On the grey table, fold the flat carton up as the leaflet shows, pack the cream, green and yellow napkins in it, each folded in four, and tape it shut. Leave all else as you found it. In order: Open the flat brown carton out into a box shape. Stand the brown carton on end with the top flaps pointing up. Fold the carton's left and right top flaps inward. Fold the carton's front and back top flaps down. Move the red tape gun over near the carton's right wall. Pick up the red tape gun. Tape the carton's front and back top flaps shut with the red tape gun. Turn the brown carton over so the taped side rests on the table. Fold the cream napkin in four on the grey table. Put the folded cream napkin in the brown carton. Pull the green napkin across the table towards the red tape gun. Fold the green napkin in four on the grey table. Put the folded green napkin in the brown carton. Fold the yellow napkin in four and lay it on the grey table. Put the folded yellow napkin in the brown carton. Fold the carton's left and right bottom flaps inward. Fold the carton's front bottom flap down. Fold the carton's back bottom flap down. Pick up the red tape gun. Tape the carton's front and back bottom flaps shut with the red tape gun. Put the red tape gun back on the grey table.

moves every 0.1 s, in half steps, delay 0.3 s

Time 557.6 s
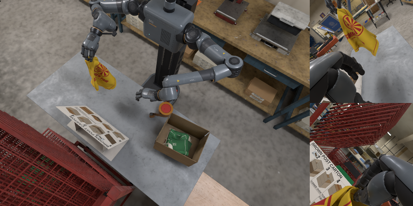C565 R419712419472588462471455416000t516536625i524550625m506552626r487548621e412720535 L499752379483598505593517469060t517491623i527415624m506415625r484415621e610686395

hold
hold
hold
hold
hold
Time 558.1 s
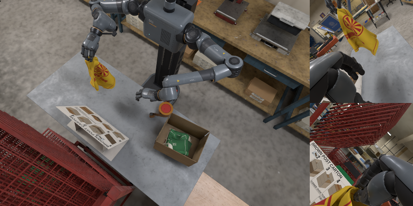C565 R419712419472588462471455416000t516536625i524550625m506552626r487548621e412720535 L499752379483598505593517469060t517491623i527415624m506415625r484415621e610686395

hold
hold
hold
hold
R501492498500504500500 L494500501506496502500t500503500i500497500m500498500r500497500
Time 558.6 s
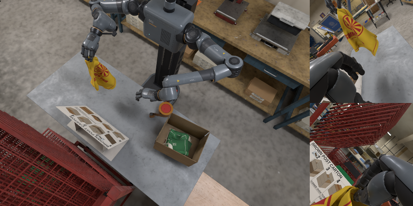C565 R419712419472588462471455416000t516536625i524550625m506552626r487548621e412720535 L499752379483598505593518469060t517491623i527415624m506415625r484415621e610686395

R501484498500508500500 L487500501514494505500
R501480496500510500500 L480500501521490505500i500498500m500498500
R500476493500512500500 L476498500525488505500
R498472492500512500500 L474498499529488508500e480510486
R499472494500512500500 L473500501529488508500e480510486
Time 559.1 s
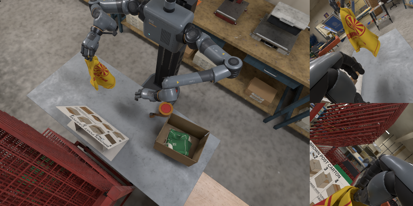C565 R419709418470588464467455417000t516536625i524550625m506552626r487548621e411719532 L497752380481597514594522475064t517494623i527413624m506413625r484412621e609688394

R501474496500514500500 L473500501529486508500e486520488
R501474496500514500500 L474500502529486508500e490526490
R501476496500512500500 L474502502527488507500e487520491
R501478496500512500500 L474502502527488507500e488526492
R499478494500514500500 L474502502527486507500e491538492
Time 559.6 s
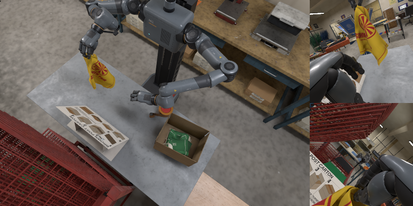C565 R419702417466588467457455422000t516536625i524550625m506552626r487548621e409714523 L489751381471589536594533494065t517494623i527413624m506413625r484412621e604693391

R499478494502512501500 L474504502529486508500e495544497
R501478496500512500500 L474502502528486509500e494546498
R501480496500514500500 L476502503528488509500e494544498
R501482496500514500500 L475502505529488508500e493546500
R499482497500512500500 L473502503527486507500e492548502
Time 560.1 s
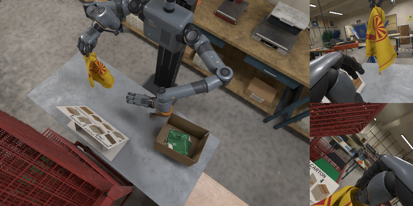C565 R418696416463588472448455427000t516536625i524550625m506552626r487548621e408710515 L482751382460575553591538515065t517494623i527413624m506413625r484412621e602702389

R499484497500512500500 L473504503527486507500e495546504
R501486498499510502500 L475504505529488508500e494550505
R499486497501508503500 L475506505529488508500e494552508
R499486497502506501500 L475508505529486508500e492556512
R499486497500506500500 L475510505527486507500e493556514
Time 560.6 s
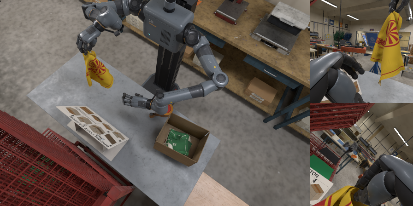C565 R418691415459588476440454434000t516536625i524550625m506552626r487548621e408707508 L474751383449555566586538535065t517494623i527413624m506413625r484412621e600715389

R499488497500506500500 L475514505527488507500e491556516
R499488497500506500500 L475514505528486509500e488558518
R501488498500506500500 L475516505528486509500e487560523
R501488498500506500500 L474520506527486507500e485560526
R499488497500506500500 L474522506527488507500e482560529
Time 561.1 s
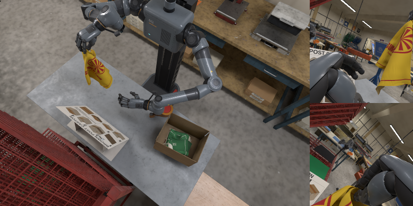C565 R418688414458588479437455437000t516536625i524550625m506552626r487548621e409704503 L467754384437533570578532554065t517494623i527413624m506413625r484412621e597730393

R499488497500504500500e502484494 L474522506529488508500e481560531
R501492498500504500500e500480500 L473522508529486508500e481558535
R500492500500506500500e500478500 L473524508527486507500e480558540
R500492500500506500500e500478500 L474524506527486507500e478556543
R500492500498506499500e501480498 L475526507529486508500e475554546
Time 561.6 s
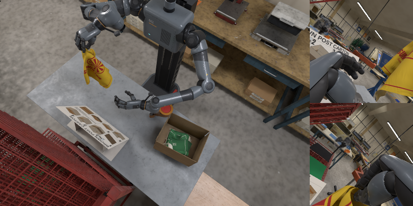C565 R418685413457588481434455440000t516536625i524550625m506552626r487548621e409700501 L459759385427510568568520570065t517494623i527413624m506413625r484412621e593746401

R499494497500506500500e501480498 L475526507529488508500e473550547
R499494497500504500500e502480501 L478524507524490504500e476542542
R500496500500502500500e502480504 L482518505519492504500
R501498503500502500500e501484506 L488510504512492504500
R502498501500502500500e499488504 L492508504508494503500
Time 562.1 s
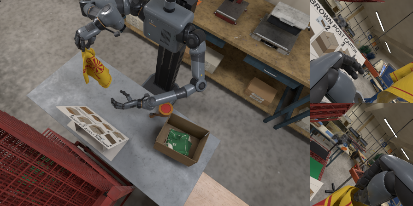C565 R418683413456588483431455444000t516536625i524550625m506552626r487548621e409695501 L452765387420489559559505580065t517494623i527413624m506413625r484412621e586760413

Re499490504 L496504502504498501500
hold
hold
hold
hold
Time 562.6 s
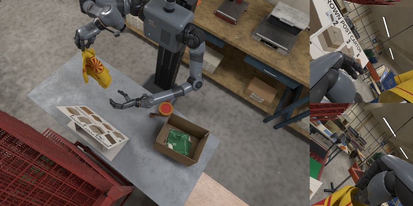C565 R418683413456588484430455445000t516536625i524550625m506552626r487548621e409692502 L450766387418483555556500583065t517494623i527413624m506413625r484412621e584763417

hold
L500500500
hold
hold
hold
L491498506
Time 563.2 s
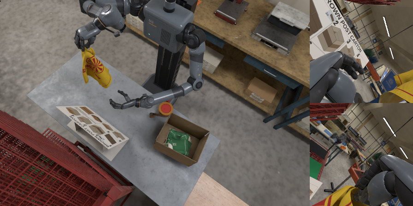C565 R418683413456588484430455445000t516536625i524550625m506552626r487548621e409692502 L450766387418483555556500583065t517494623i527413624m506413625r484412621e584763416

L481496514
L472494522
L466494525
L462492527
L462492527500502500500
L463494528
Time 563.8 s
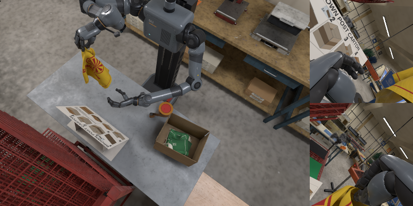C565 R418683413456588484430455445000t516536625i524550625m506552626r487548621e409692502 L445765391419483555556500583065t517494623i527413624m506413625r484412621e580763416

L465492527
L463492528
L465492527
L470494523
L477496516
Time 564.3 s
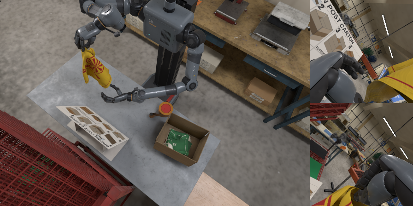C565 R418683413456588484430455445000t516536625i524550625m506552626r487548621e409692502 L434763398419483556557500582065t517494623i527413624m506413625r484412621e572763415

L484496513
L489498509500502500500
L494498505
L499498502500500500500
hold
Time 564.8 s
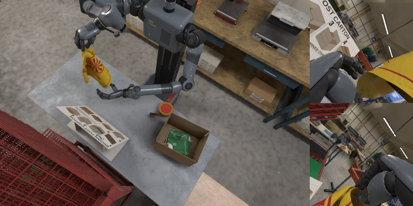C565 R418683413456588484430455445000t516536625i524550625m506552626r487548621e409692502 L428762403419483557558500582065t517494623i527413624m506413625r484412621e567763415

hold
Lt500496500i500504500m500503500r500503500
Lt500494500i499506500m500505500r501505500
Lt500494500m500505500r500505500
Lt500495500i499505500m500505500r500505500
Lt500495500i500505500m500505500r500505500
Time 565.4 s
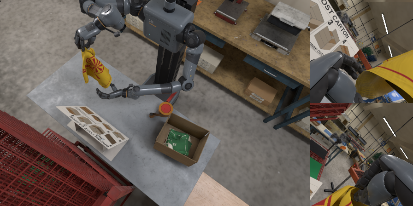C565 R418683413456588484430455445000t516536625i524550625m506552626r487548621e409692502 L428762403419483557558500582059t517491623i527416624m506415625r484415621e567763415

Li500505500m500505500r500505500
Lt500496500i500505500m500505500r500505500
Lt500496500i500505500m500505500r500505500
Lt500496500i500504500m500505500r500505500
Lt500496500i500504500m500505500r500505500
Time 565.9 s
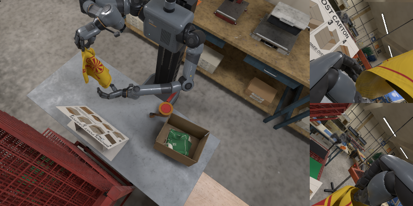C565 R418683413456588484430455445000t516536625i524550625m506552626r487548621e409692502 L428762403419483557558500582045t517484623i526424625m506423625r485422621e567763415

Lt500496500i500504500m500505500r500505500
Lt500496500i500504500m500505500r500505500
Lt500496500i500504500m500505500r500504500
Lt500496500i500504500m500505500r500504500
Lt500496500i500504500m500505500r500504500
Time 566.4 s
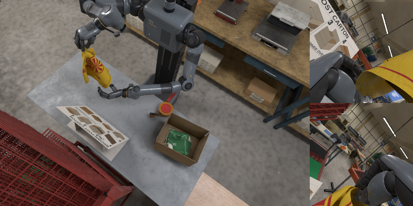C565 R418683413456588484430455445000t516536625i524550625m506552626r487548621e409692502 L428762403419483557558500582032t517479623i526430624m506431625r485430621e567763415

Lt500496500i500504500m500506500r500504500
Lt500496500i500504500m500506500r500504500
Lt500496500i500504500m500506500r500504500
Lt500496500i500504500m500506500r500504500
Lt500496500i500505500m500506500r500504500
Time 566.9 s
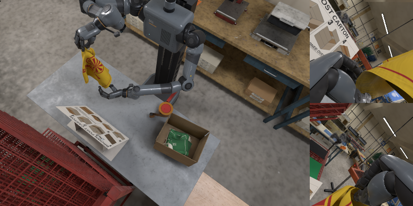C565 R418683413456588484430455445000t516536625i524550625m506552626r487548621e409692502 L428762403419483557558500582019t517473623i525436625m506439625r486436621e567763415

Lt500496500i500505500m500506500r500504500
Lt500495500i500505500r500505500
Lt500495500i500505500m500506499r500505500
Lt500495500i500505500m500505499r500505500
Lt500495500i499505500r500505500
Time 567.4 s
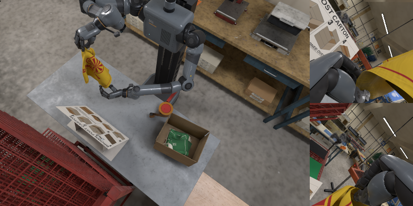C565 R418683413456588484430455445000t516536625i524550625m506552626r487548621e409692502 L428762403419483557558500582005t517467624i524443625m506448625r486442621e567763415

Lt500495500i499505499m500502500r500505500
Lt500494500i500505499r500505500
Lt500493500r500504500
Lt500492497m500504498
Lt502481493i499511496m500507497
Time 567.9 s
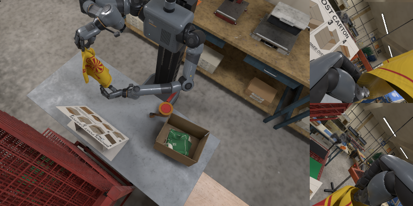C565 R418683413456588484430455445000t516536625i524550625m506552626r487548621e409692502 L428762403419483557558500582000t517463625i524448625m506451625r487450621e567763415

Lt503472488i499517493m500510495
Lt504470487i499518493m500510495
hold
hold
hold
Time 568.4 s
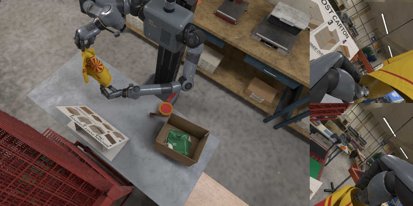C565 R418683413456588484430455445000t516536625i524550625m506552626r487548621e409692502 L428762403419483557558500582000t516462624i524450625m506451626r487452621e567763415

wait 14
Le499506509
Le498510518
Le497514522
L499500502e496516527
Le494516530
Le493516532
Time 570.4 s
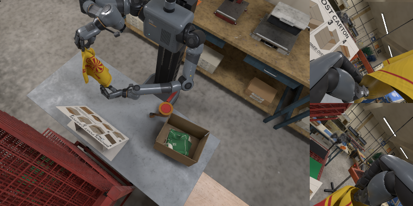C565 R418683413456588484430455445000t516536625i524550625m506552626r487548621e409692502 L428762403419483557558500582000t516462625i524450625m506451626r487452621e567765418

R496502502498500496500 L505498496497504498500
R494504505496498492500e497498522 L509496494493510493500e508492481
R490506508494496488500e494500533 L512490489488516489500e513478460
R489508509492494487500e494508537 L516488487486522485500e515468447
R486510510492494487500 L519484484484524484500e513462443
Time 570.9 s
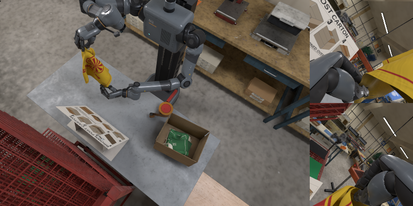C565 R418683413458589483429455445000t516536625i524550625m506552626r487548621e409692504 L429762403420485559559501580000t516462625i524450625m506451626r487452621e567766421

R485510511491494484500 L519482484484524484500e509462448
R485512511491494484500 L519480484483524486500e506462453
R485512511490494486500 L520478485483522486500e502462458
R486512513490494486500 L519476486483518486500
R486514513491494484500 L519476486481512485500
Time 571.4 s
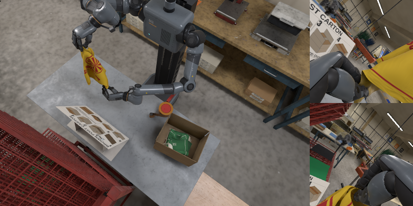C565 R415686416470592474427461444000t516536625i524550625m506552626r487548621e407695514 L434759399433505574575501567000t516462624i524450625m506451626r487452621e570757407

R484516513491492482500 L521476488477504484500
R481516514489492480500 L522472486474496485500
R483516515489492480500 L522468489473492486500
R483516515488492482500 L523466491473490486500
R484518513488494482500 L521466490473490486500
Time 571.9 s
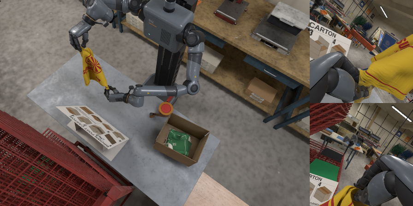C565 R411690418486592464425467443000t516536625i524550625m506552626r487548621e408699527 L440753396444528578581501558000t516462624i524450625m506451626r487452621e574746397

R484520513489494480500 L522462489473490486500
R485524511489492480500 L521462488473490486500
R486526510489492480500 L520460489473490486500
R487528508488492479500 L520460492474490485500
R488528506488492479500 L520462492474490485500
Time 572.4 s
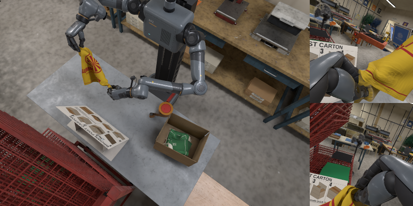C565 R407695421506589455424474440000t516536625i524550625m506552626r487548621e410704539 L446745392442553562576506565000t516461624i524450625m506452626r487452621e581737392

R491534506486492478500 L520460489473490486500
R491536506486490478500 L520458489471492485500
R491540506489490478500 L518458491474492485500
R492540504489492478500 L517458493474490485500
R492542504486492478500 L516456494473490486500e493456483
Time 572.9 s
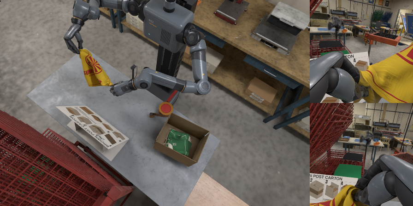C565 R405702423524581447425481437000t516536625i524550625m506552626r487548621e413714544 L451736389445572542571513570000t516461624i524450625m506452625r487452621e582731389

R492542504486492478500 L516454494471490485500
R495540504486490478500 L514454497473490483500
R496536502488490479500 L510452500474492485500
R498538499489492478500 L509448501475492487500
R502542497487492476500 L509442501475492487500
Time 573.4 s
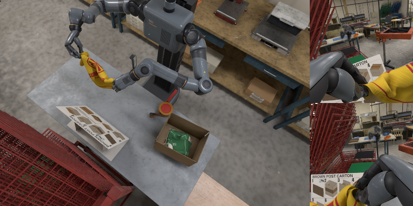C565 R403714424547565440428490432000t516536625i524550625m506552626r487548621e420731548 L456723386455588514566522572000t516461624i524450625m506452625r487452621e579718384

R509542494486490478500 L508438503476492486500
R516538491488490479500 L508436503477492487500
R521536488489490478500 L507436505477492487500
R525534485488492479500 L507438505479492488500e469446496
R523526484490494483500 L505446506482492490500e477438501
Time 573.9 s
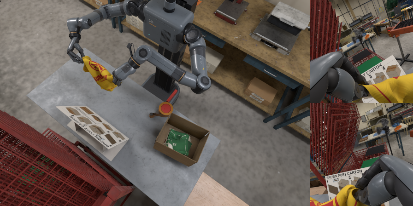C565 R404724423564546439433495426000t516536625i524550625m506552626r487548621e425742547 L459708385466594490563530571000t516461624i524450625m506452625r487452621e571706381

R521520488493494485500e513518492 L504456505484494491500e482448502
R516514491495496489500e509510494 L502468504489496495500
R511510495496498492500e508510496 L501478503493498495500
R507506497e504506498 L502488501
hold
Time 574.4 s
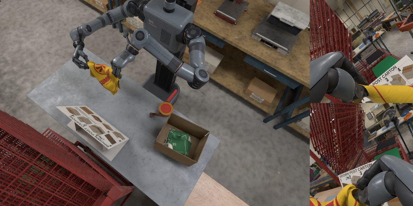C565 R411731419575529440437500422000t516536625i524550625m506552626r487548621e430749544 L461694386477593472562537570000t516461624i524450625m506452625r487452621e565693381

hold
hold
R508510496498500499500
R516522491497502498500
R520526489496502495500
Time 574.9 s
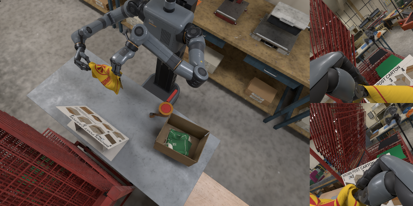C565 R412732419576526440438500422000t516536625i524550625m506552626r487548621e430750544 L461692386478593470562537569000t516461624i524450625m506452625r487452621e564692382

R518524488496504495500
R518524488496504495500
R518526491
R518526491497502498500
R518524491496504495500
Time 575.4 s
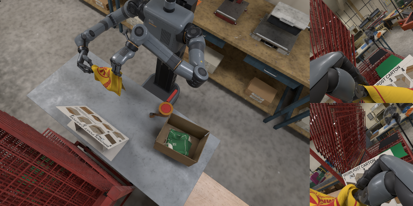C565 R416738416575522438436500423000t516536625i524550625m506552626r487548621e434754544 L461692386478593470562537569000t516461624i524450625m506452625r487452621e564692382

R518524491496504495500
R520526489496504495500
R518526488495504497500
R517524490
R511514495499502497500
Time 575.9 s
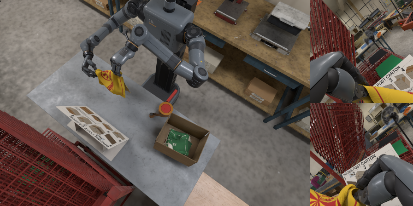C565 R420744414574518435434500425000t516536625i524550625m506552626r487548621e438757544 L461692386478593470562537569000t516461624i524450625m506452625r487452621e564692382

hold
R500500500500500500500
hold
hold
Ri499483492
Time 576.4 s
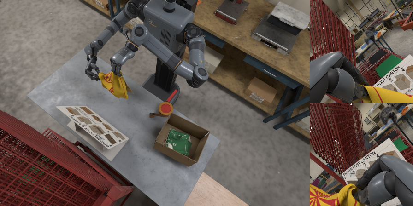C565 R424749412573514433433500426000t516536625i524550625m506552626r487548621e442760543 L461692386478593470562537569000t516461624i524450625m506452625r487452621e564692382

Rt503520492i499493497m500498497r499508502
Rt501495499i502517503m500512500r498518502
Rt500475500i503533502m500531501r497536501
Rt500469500i503530500m500527500r498526499
Rt500477500i502518498m500516499
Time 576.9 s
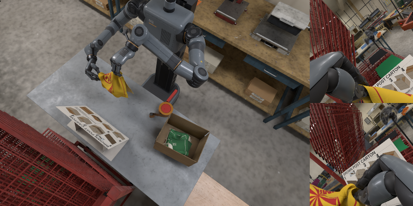C565 R424749412573515433433500426000t516536624i524550625m506552626r487549621e442760543 L461692386478593470562537569000t516461624i524450625m506452625r487452621e564692382

Ri501508498m500509498r499507499
Rm500505499
Ri500502499
hold
hold
